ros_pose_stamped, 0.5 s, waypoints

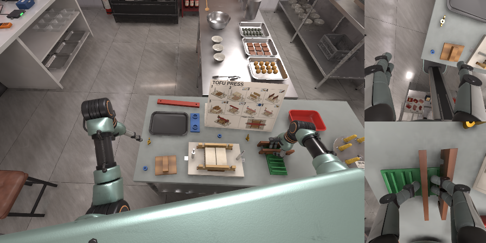R 357 -566 866, 0 0 -100, 98 -20 0, 21, tips 0 -19 145, 12 19 147, -12 19 147. L 448 194 1056, 0 0 -100, 0 -100 0, 126, tips 0 75 145, 12 -74 147, -12 -74 147. Base. Camera 121 -13 1689, 52 -9 -85, -17 -99 0
right_pose: {position: {x: 0.3567, y: -0.5662, z: 0.8659}, orientation: {x: 0.776, y: 0.631, z: 0.000, w: 0.001}}
right_gripper: {position: 0.0209}
right_thumb: {thumb_x: 0.0000, thumb_y: -0.0193, thumb_z: 0.1455}
right_index: {index_x: 0.0115, index_y: 0.0186, index_z: 0.1472}
right_middle: {middle_x: -0.0115, middle_y: 0.0187, middle_z: 0.1468}
left_pose: {position: {x: 0.4482, y: 0.1939, z: 1.0561}, orientation: {x: -1.000, y: 0.000, z: 0.001, w: 0.001}}
left_gripper: {position: 0.1261}
left_thumb: {thumb_x: 0.0000, thumb_y: 0.0751, thumb_z: 0.1454}
left_index: {index_x: 0.0115, index_y: -0.0741, index_z: 0.1465}
left_middle: {middle_x: -0.0115, middle_y: -0.0741, middle_z: 0.1465}
base: {forward: 0.0000, left: 0.0000, turn_left: 0.000}

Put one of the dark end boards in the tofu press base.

right_pose: {position: {x: 0.3562, y: -0.5666, z: 0.8657}, orientation: {x: 0.776, y: 0.631, z: 0.000, w: 0.001}}
right_gripper: {position: 0.0102}
right_thumb: {thumb_x: 0.0000, thumb_y: -0.0143, thumb_z: 0.1454}
right_index: {index_x: 0.0115, index_y: 0.0126, index_z: 0.1472}
right_middle: {middle_x: -0.0115, middle_y: 0.0127, middle_z: 0.1468}
left_pose: {position: {x: 0.4482, y: 0.1938, z: 1.0561}, orientation: {x: -1.000, y: 0.000, z: 0.001, w: 0.000}}
base: {forward: 0.0000, left: -0.0001, turn_left: 0.001}
